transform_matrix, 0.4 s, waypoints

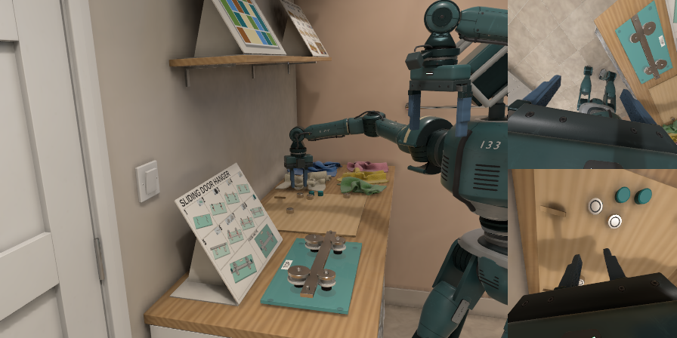R 225 -728 90, 1 1 -100, -97 25 -1, 41. L 389 148 434, 0 0 -100, 0 -100 0, 110. Base. Camera 1065 803 570, -38 -90 -23, -92 40 -5
right matrix: -0.250 -0.968 0.011 0.225 -0.968 0.250 0.006 -0.728 -0.009 -0.009 -1.000 0.090; gripper: 0.041
left matrix: 1.000 0.001 0.001 0.389 0.001 -1.000 -0.001 0.148 0.001 0.001 -1.000 0.434; gripper: 0.110
base: 0.000 0.000 0.000

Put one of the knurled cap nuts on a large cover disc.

right matrix: -0.230 -0.973 0.010 0.185 -0.973 0.230 0.005 -0.801 -0.007 -0.008 -1.000 0.086
